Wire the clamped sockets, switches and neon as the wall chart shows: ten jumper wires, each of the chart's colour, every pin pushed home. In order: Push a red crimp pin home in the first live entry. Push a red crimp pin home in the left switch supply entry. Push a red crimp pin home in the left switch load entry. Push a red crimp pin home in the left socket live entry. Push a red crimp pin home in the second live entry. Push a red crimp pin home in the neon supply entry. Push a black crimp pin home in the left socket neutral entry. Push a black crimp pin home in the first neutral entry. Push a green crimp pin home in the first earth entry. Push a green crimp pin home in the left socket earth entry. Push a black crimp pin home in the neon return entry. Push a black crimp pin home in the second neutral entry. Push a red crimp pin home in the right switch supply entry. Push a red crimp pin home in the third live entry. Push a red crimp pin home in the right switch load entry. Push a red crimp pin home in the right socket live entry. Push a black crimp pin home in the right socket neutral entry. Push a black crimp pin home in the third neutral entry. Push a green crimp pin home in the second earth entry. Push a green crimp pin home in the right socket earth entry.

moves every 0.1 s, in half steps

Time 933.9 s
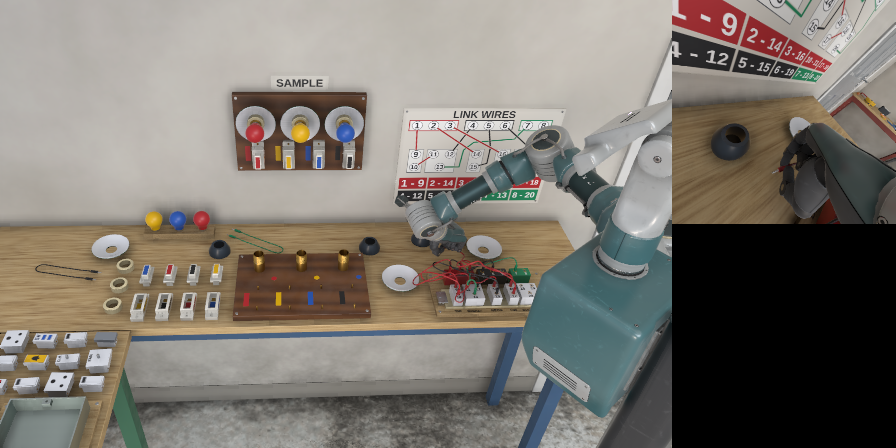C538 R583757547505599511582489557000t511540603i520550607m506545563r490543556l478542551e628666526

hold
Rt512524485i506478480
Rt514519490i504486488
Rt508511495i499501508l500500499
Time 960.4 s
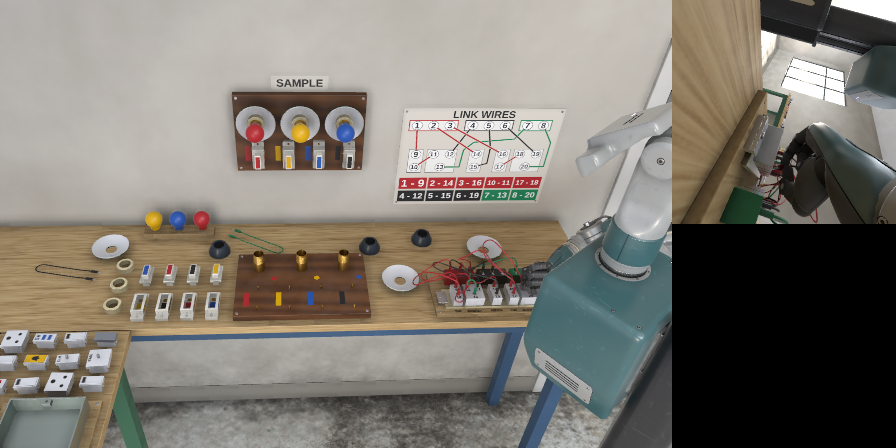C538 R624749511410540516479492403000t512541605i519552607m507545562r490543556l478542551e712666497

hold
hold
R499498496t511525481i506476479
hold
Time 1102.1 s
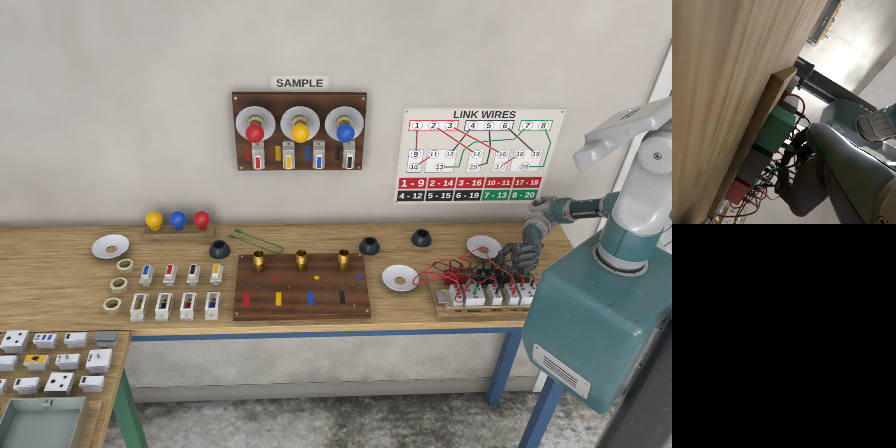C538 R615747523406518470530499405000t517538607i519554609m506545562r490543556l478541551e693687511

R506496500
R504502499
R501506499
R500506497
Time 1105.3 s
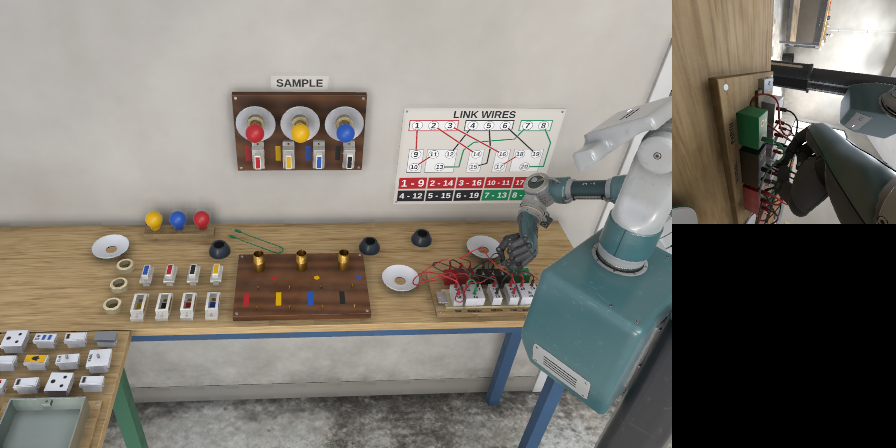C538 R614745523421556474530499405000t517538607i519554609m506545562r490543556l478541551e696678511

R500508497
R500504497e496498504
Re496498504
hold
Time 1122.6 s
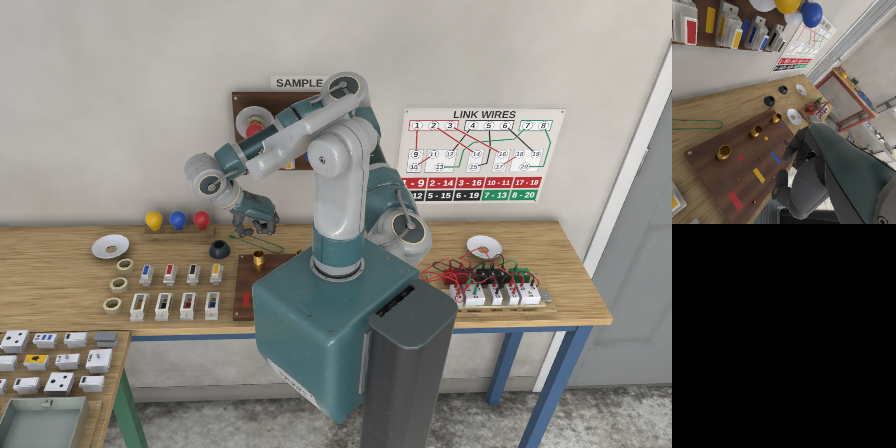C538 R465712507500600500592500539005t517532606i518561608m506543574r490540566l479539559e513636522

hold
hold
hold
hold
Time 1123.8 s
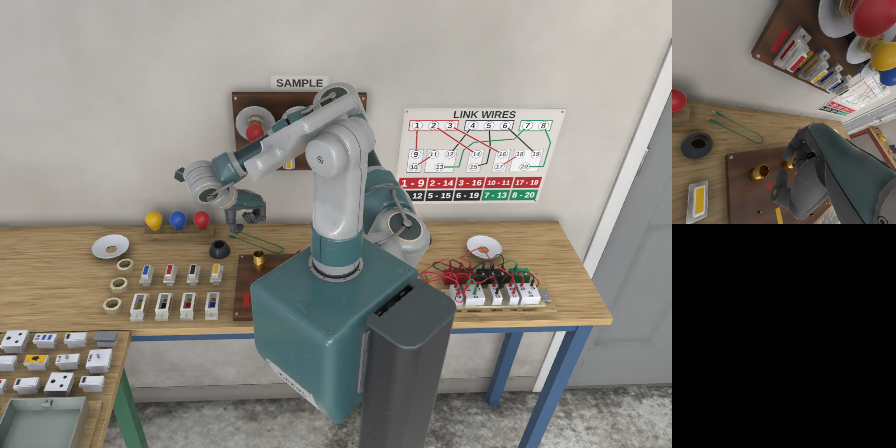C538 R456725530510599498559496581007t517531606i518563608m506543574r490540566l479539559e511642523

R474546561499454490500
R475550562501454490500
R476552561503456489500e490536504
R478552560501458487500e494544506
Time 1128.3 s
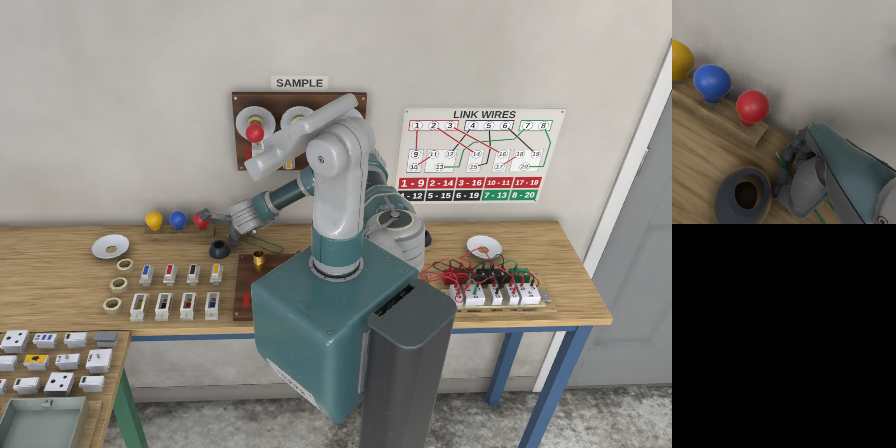C538 R441765565482598508490490599004t517534606i518561608m506543574r490540566l478539560e522673527

R501498499
Ri501495500
Ri500495500
R500498497t500501500i500495500
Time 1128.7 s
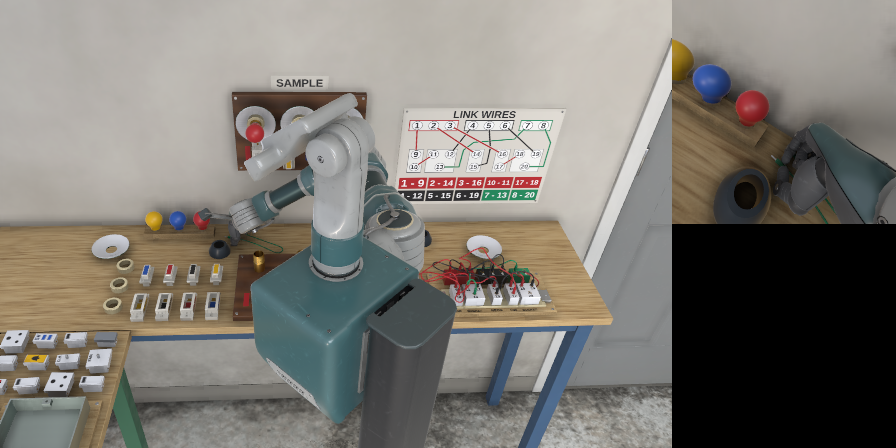C538 R441765565482598508490490599000t518537607i519556608m506543574r490540566l478539560e522673527

Rt501501497i501496497
R500498497t502512491i503487490m500500498r500500497l501500498
Rt503522483i505480483m500500497
R500494497t503523483i505480483m500500497r500500497l501500497
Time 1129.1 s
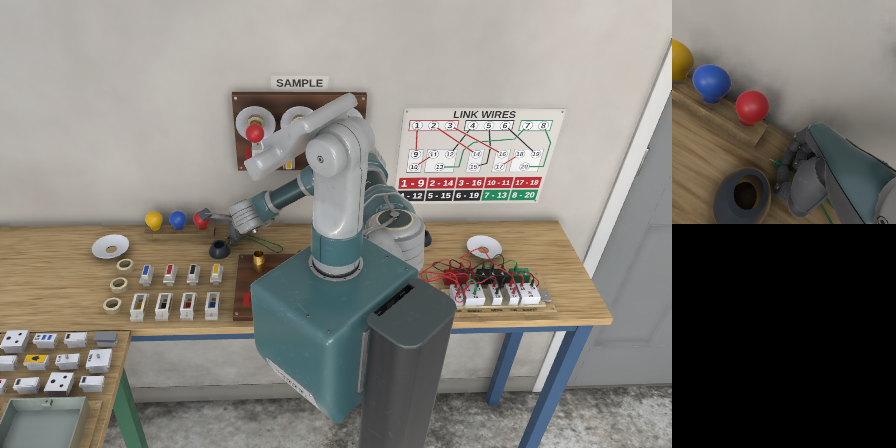C538 R441765565482598508490490599000t518538605i519553607m507543573r490540565l479539559e522673527

R500488497t503520487i504481486m500500497r500500497
R500478497t502517490i503484490m500500497r500500497l501500498
R500472497t501513493i502488493m500500497r500500497l500500498
R500470497i502487493m500500497r500500497l500500498
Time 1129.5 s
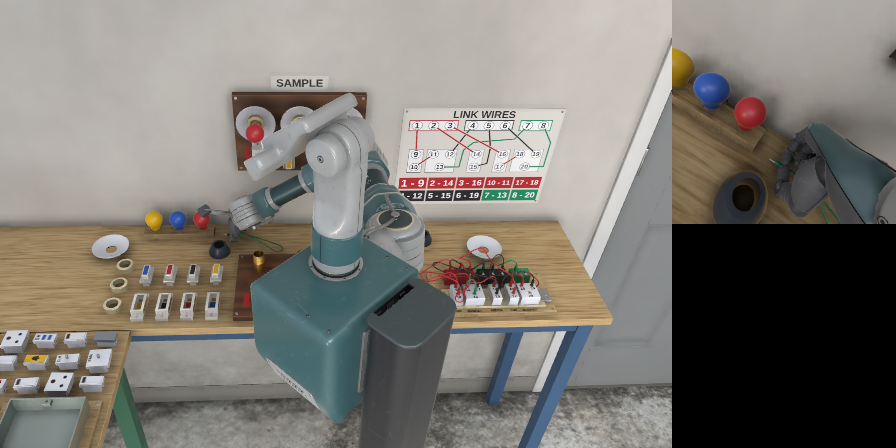C538 R441761565482598508490490599000t517538606i520553608m507544568r490540561l479540555e523671528

R500472497i502487492m500500497l500500498
R500484497m500500497r500501497l500501498
hold
R501498499t502514492m500501498l500501498
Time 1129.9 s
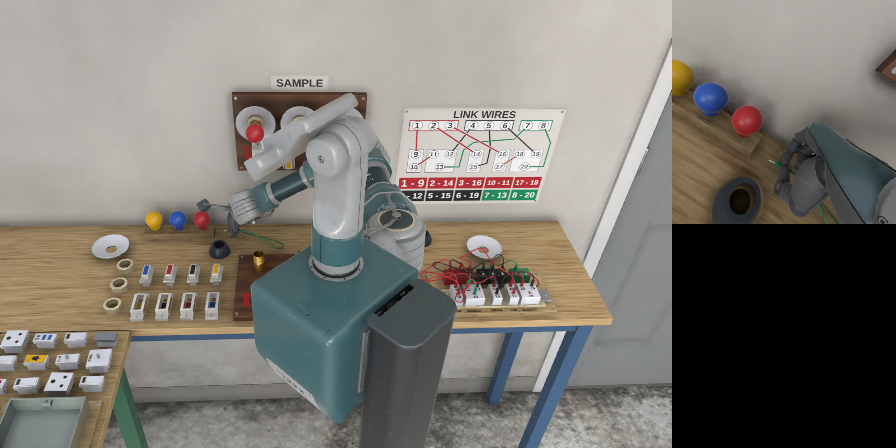C538 R441758565482598509490490599000t517538606i519552608m507544565r490541558l479540553e524669528

R500498497
Rm500501498r499501499l500501499
hold
hold
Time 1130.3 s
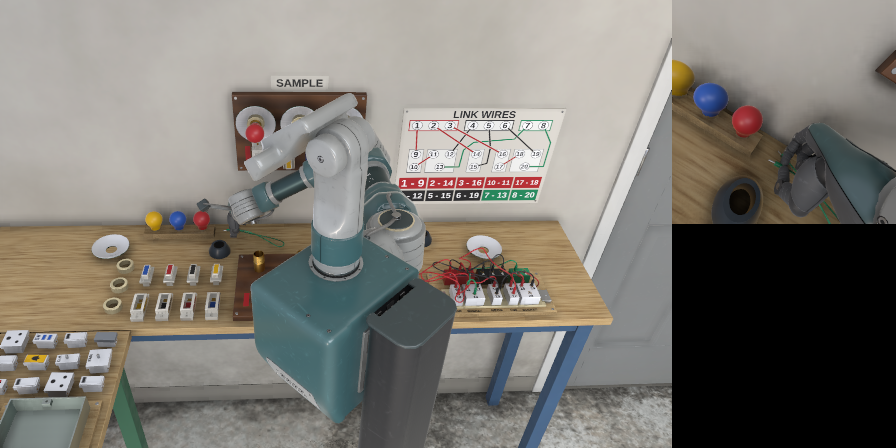C538 R441758565482598508490490599000t517538606i519552608m507545563r490541556l478541551e524669528

Rr500502499
hold
hold
hold
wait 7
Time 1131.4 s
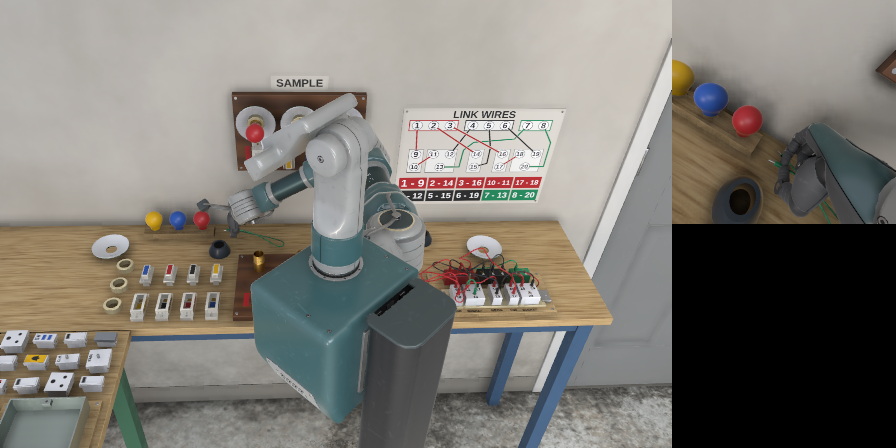C538 R441758565482598508490490599000t517538606i519552608m507545562r490543556l478542551e524669528

hold
hold
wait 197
R506486489
R514472477499500499500
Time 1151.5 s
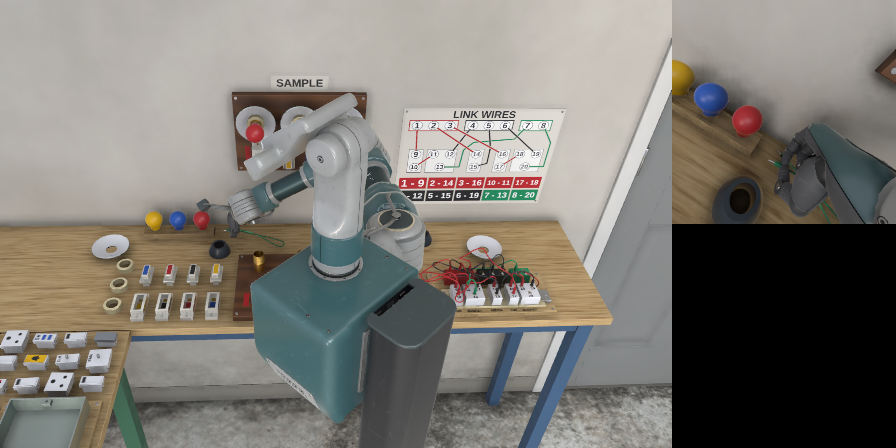C538 R441757564482598508490490599000t517538606i519552608m507545562r490543556l478542551e525669528

R522456466499502496500
R528444457499502496500e530462504
R534430446499504493500t503515491i503485490
R538420436499504493500t503518489i503483488
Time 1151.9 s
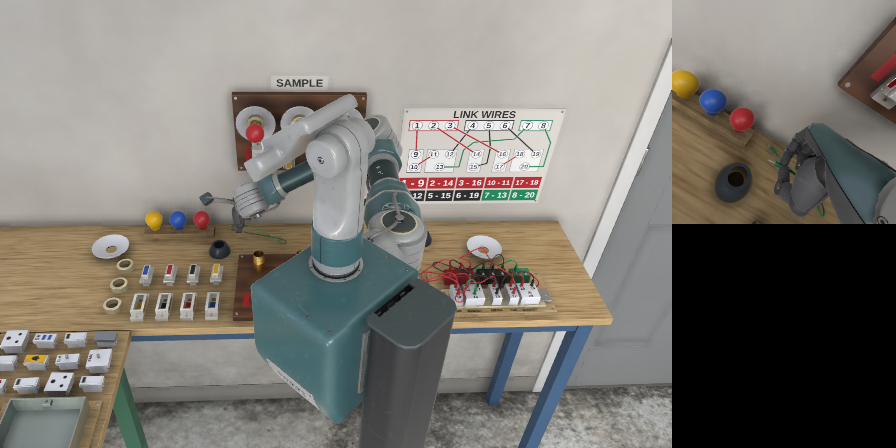C538 R447746556485599508492491599000t517538606i519552608m507545562r490543556l478542551e531662529

R538414430499506493500t503521486i504481485
R538414430497508492500t504523484i505479483
R538414430499508490500t505525481i506477480
R536414432499506490500t505528479i506475477
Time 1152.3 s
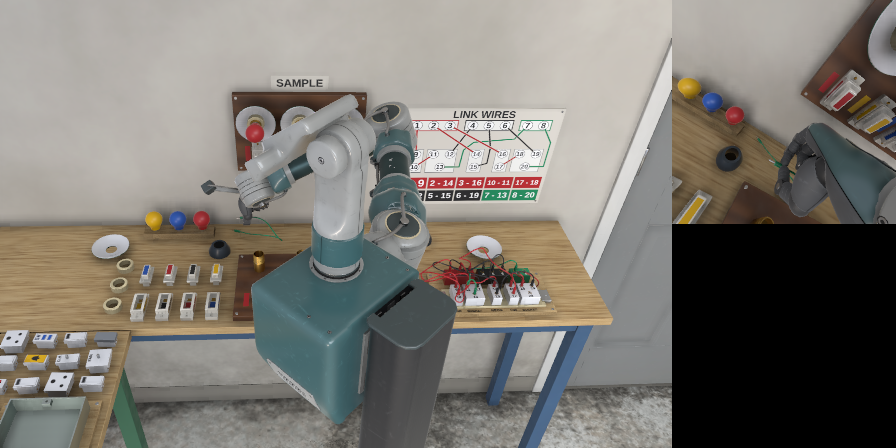C538 R456728542490599508496492600000t517538606i519552608m507545562r490543556l478542551e539653528

R533410438
R532404442499500493500e527456490
R529398450499494493500t506527478e530454487
R525394457499490493500
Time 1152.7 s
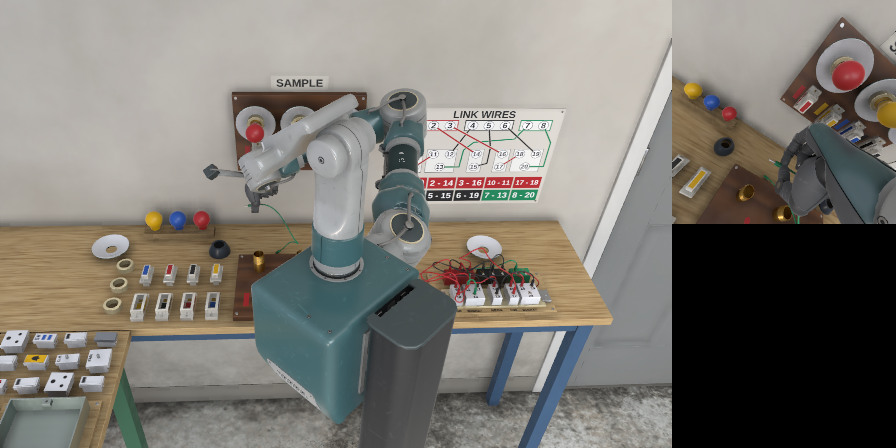C538 R463708531495600507495492600000t517539607i519553609m507545562r490543556l478542551e545645526

R522390469497488494500
R522388477497488494500
R523386486496494496500
R521388490494500497500e525464483
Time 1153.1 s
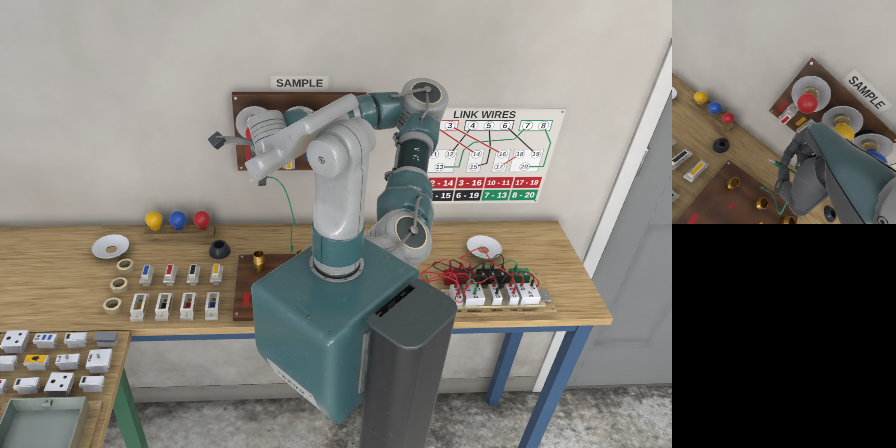C538 R467688527498600506488494599000t517539607i519553609m507545562r490543556l478542551e552638523

R518402496494504497500e518466484
R514422497494504497500t505526479i506475478l500500499
R513442498494506497500t504523483i505478482m500501499r500501499l500501499
R510458499t503519487i504481486m500501498r500501498l500501498
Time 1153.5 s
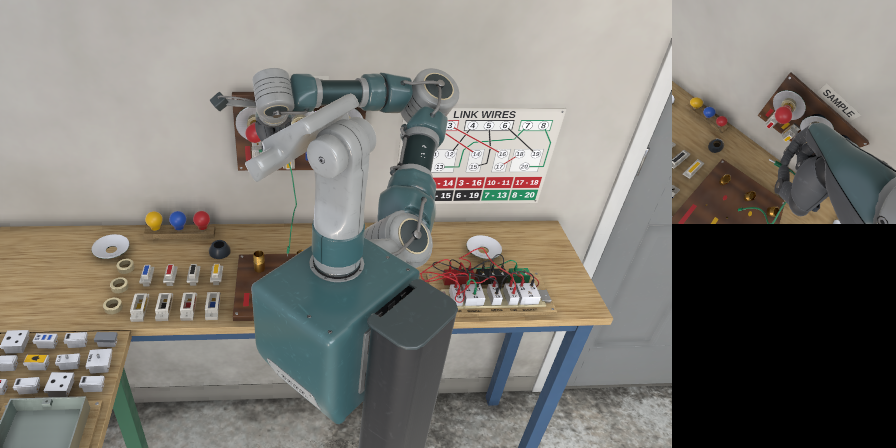C538 R471667526500600501491499600000t517539607i519552609m507545562r490543555l478542551e554632520

R504476499t502515491i503485490
R500492497500502500500m499500500r499500500l501500500
Rm500500501r500500501
hold
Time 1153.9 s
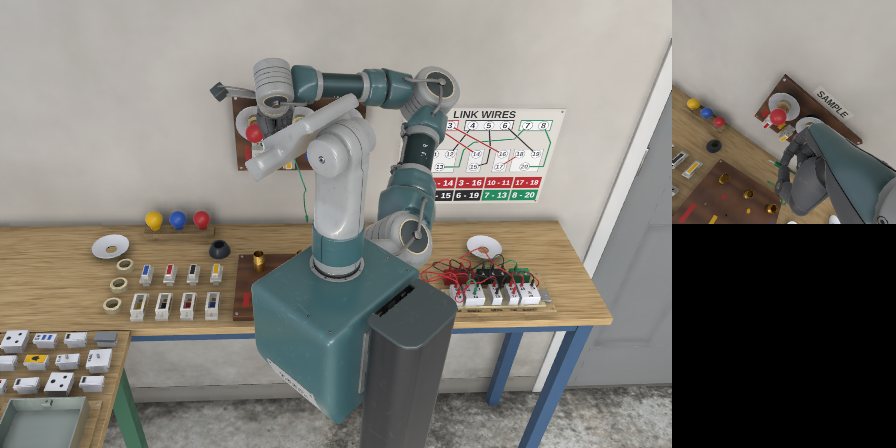C538 R472664526500600500493500600000t517538607i519552609m506546561r490544555l478543550e554631520

hold
hold
hold
R501500496
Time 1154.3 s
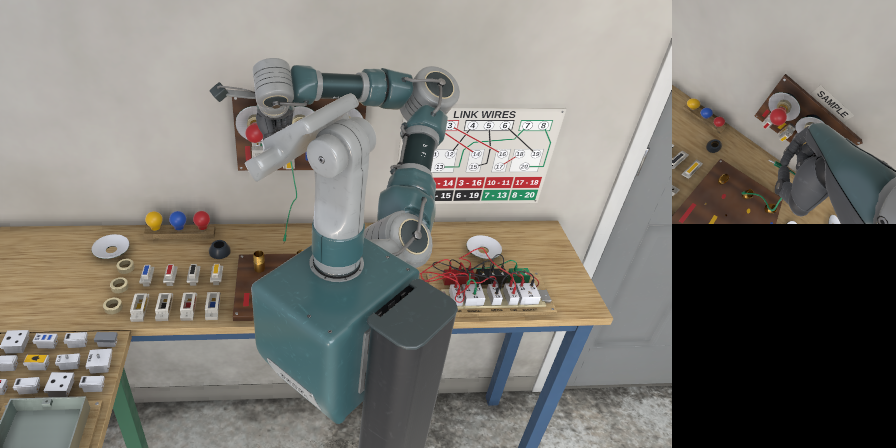C538 R472664526500600500493500600000t517538607i519552609m507546562r490544555l478543550e554631520

hold
hold
hold
hold
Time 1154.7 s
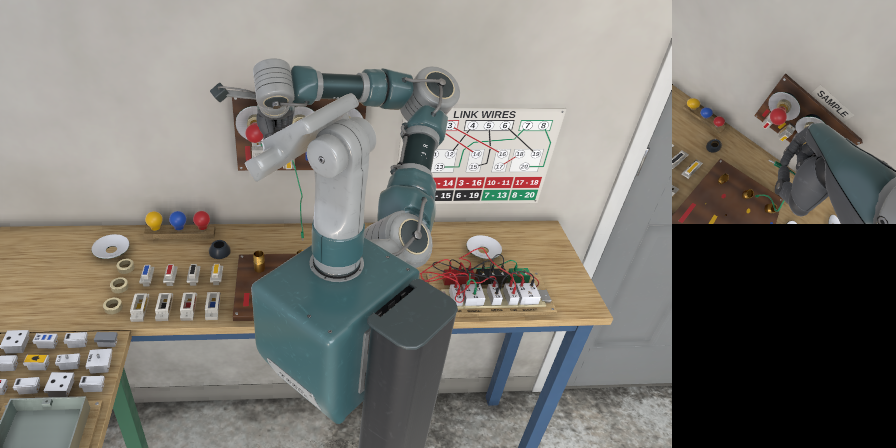C538 R472665526500600500493500600000t517538607i519552609m507546562r490544555l478543550e554631520

hold
hold
hold
hold
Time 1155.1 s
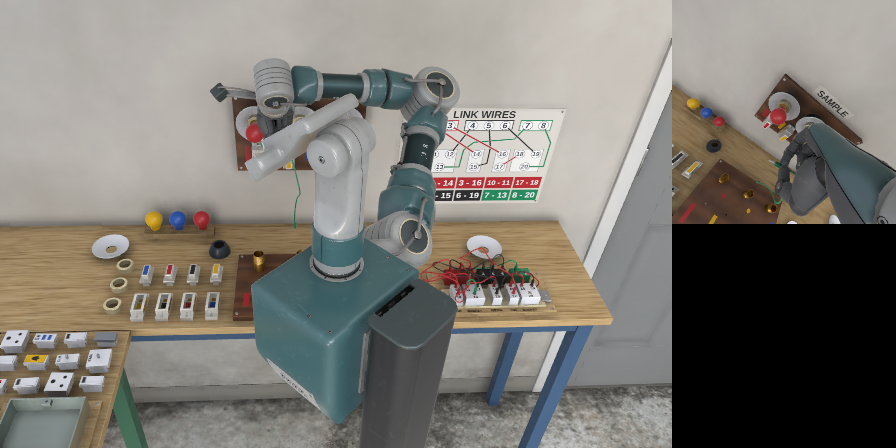C538 R472665526500600500493500600000t517538607i519552609m507546562r490544555l478543550e554631520

hold
hold
hold
hold
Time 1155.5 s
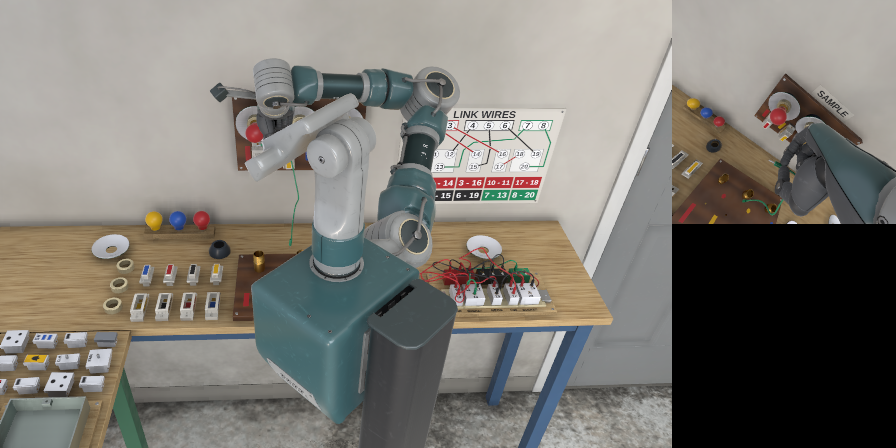C538 R472665526500600500493500600000t517538607i519552609m507546562r490544555l478543550e554631520

hold
hold
hold
hold
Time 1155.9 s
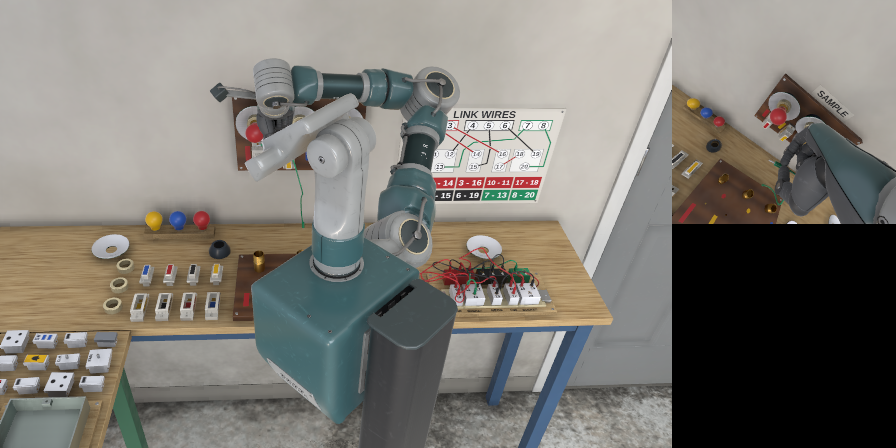C538 R472665526500600500493500600000t517538607i519552609m507546562r490544555l478543550e554631520

hold
hold
hold
hold
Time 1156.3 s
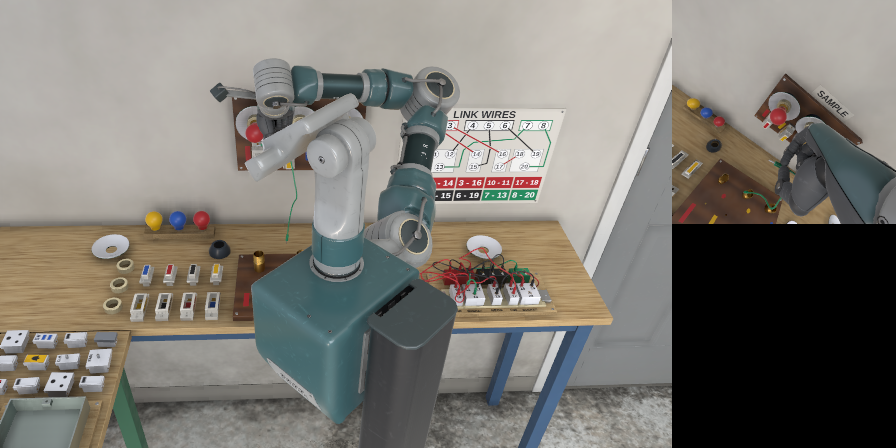C538 R472665526500600500493500600000t517538607i519552609m507546562r490544555l478543550e554631520

hold
hold
hold
hold
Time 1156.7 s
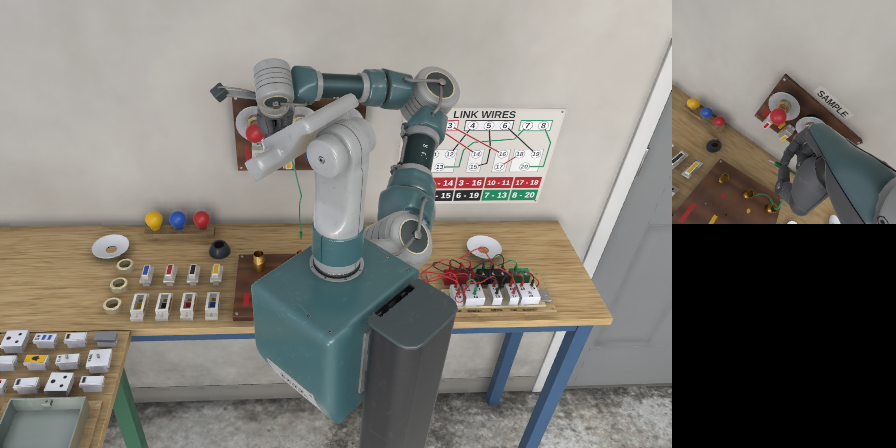C538 R472665526500600500493500600000t517538607i519552609m507546562r490544555l478543550e554631520

hold
hold
hold
hold
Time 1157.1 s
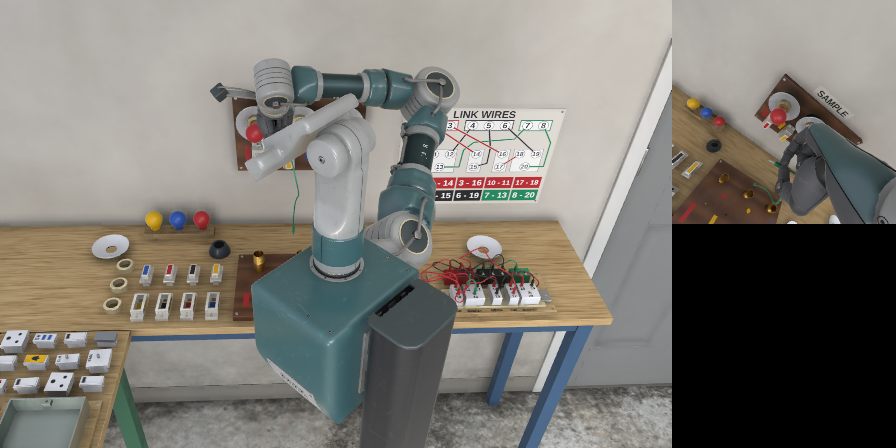C538 R472665526500600500493500600000t517538607i519552609m507546562r490544555l478543550e554631520

hold
hold
hold
hold
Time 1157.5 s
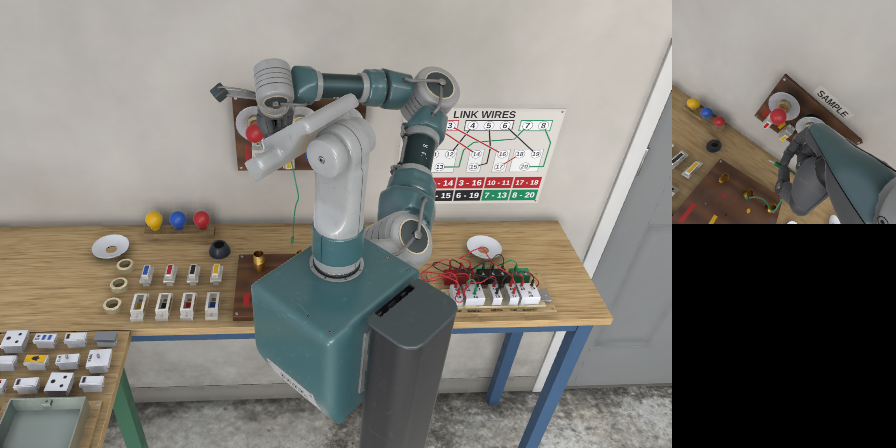C538 R472665526500600500493500600000t517538607i519552609m507546562r490544555l478543550e554631520

hold
hold
hold
hold
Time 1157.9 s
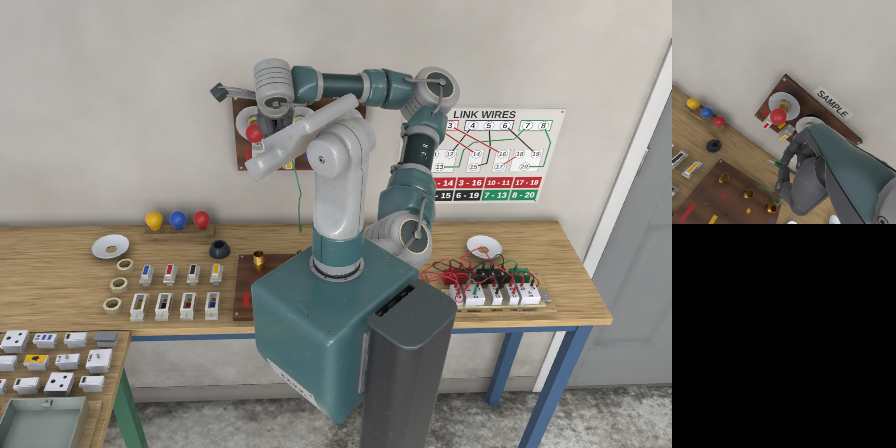C538 R472665526500600500493500600000t517538607i519552609m507546562r490544555l478542550e554631520

hold
hold
hold
hold
